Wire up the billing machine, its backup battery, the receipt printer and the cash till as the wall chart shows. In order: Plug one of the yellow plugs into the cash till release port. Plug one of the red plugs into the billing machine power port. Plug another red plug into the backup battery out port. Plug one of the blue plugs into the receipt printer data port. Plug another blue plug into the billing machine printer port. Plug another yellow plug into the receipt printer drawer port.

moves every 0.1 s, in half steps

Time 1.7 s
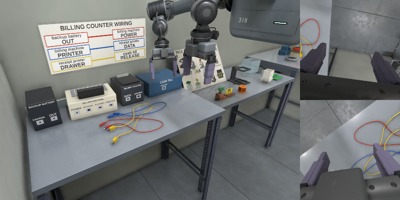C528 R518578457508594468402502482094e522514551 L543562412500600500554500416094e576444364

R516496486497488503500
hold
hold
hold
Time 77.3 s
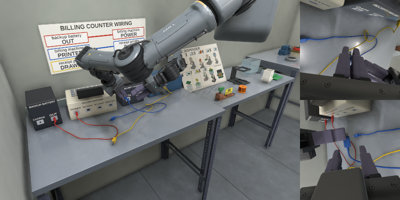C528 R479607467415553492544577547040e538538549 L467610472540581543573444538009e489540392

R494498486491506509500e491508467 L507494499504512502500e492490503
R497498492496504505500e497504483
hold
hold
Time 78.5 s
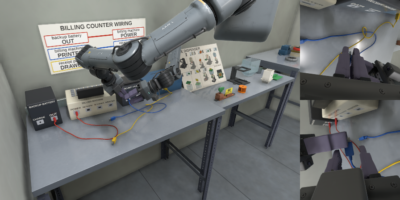C528 R470611465412548493541581542040e540544543 L468609472541581542576444534009e488539392

hold
hold
R502500501500500500460
R500500500
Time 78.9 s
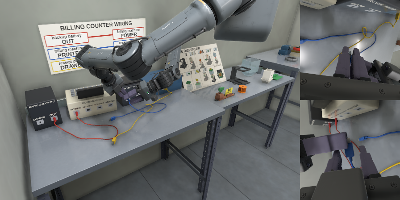C528 R470612465412548493541581542040e540544543 L468609472541581542576444534009e488539392

hold
hold
hold
hold
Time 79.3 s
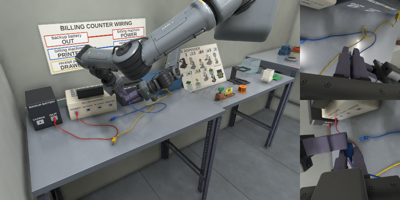C528 R470612465412548493541581542016e540544543 L468609472541581542576444534009e488539392

hold
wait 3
L500500500500502500531
hold
L500500500500500500500
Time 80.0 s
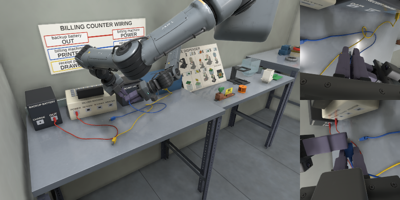C528 R470612465412548494541581542016e540544542 L468609472542581542576444533009e488539392

hold
hold
hold
hold
hold
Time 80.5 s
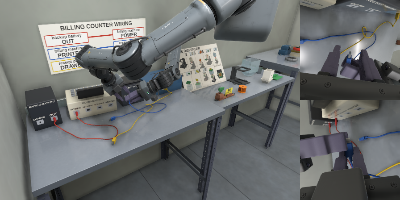C528 R470612465412548493541581542016e540544543 L468609472542581542576444533040e488539392

L495492496
L488478488e488480488
L479460492499494502500e484468479
L477446507496486503500e483462476
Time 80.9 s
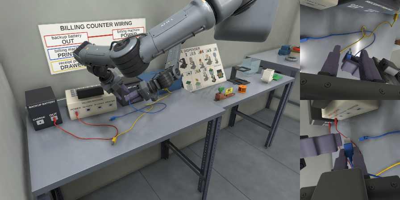C528 R470612465412548493541581542016e540544543 L466604471540581543575444535040e486535389

R503502504502500496500e499496506 L481446531495476506500e484462483
R506502510503500490500e506498516 L485454555492470507500e486468498
R509504518505502485500 L487466574492466507495e483468516
R515506525509502478500 L484476588494466508500e484476539
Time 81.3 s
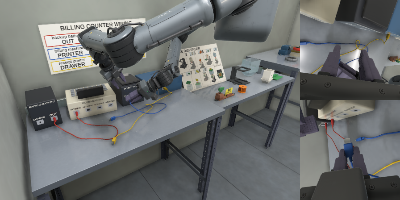C528 R471612467416554495546577544016e542545546 L462594481527585545568450553040e482527389

R518508531511502472500 L483486594494466508460e489488559
R518510536512504470500 L484494603494466508500
R520512536511504468500 L483502605494468508500
R523512535511504468500 L482510602494472508500
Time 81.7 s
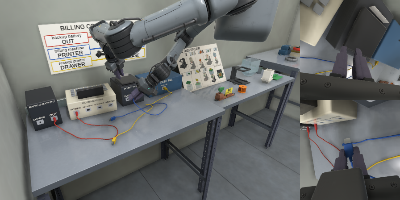C528 R475614474430571502563561548016e554553551 L458593503510588546555457571009e481525405

R522514537513502469500 L484516599495474506500
R520514536513502469500 L485516591495478506500
R520516536514504467500 L487514574496482505500
R522516537514504467500 L491512551496488503500
